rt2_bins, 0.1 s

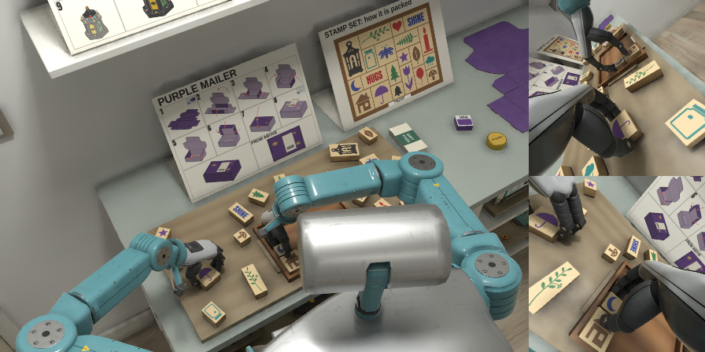R 462 -7 59, -34 -4 -94, 93 11 -34, 40, tips 15 19 124, 21 74 126, 4 74 125. L 476 177 45, 0 1 -100, -38 93 1, 43, tips 16 -18 124, 21 -75 125, 4 -75 125. Base. Camera -226 267 1182, 61 -22 -76, -39 -92 -5

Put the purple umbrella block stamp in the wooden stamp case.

0 130 128 128 128 128 128 148 128 128 128 128 128 128 128 128 128 128 128 128 128 128 128 180 128 128 128 128 128 128 128 128 128 128 128 128
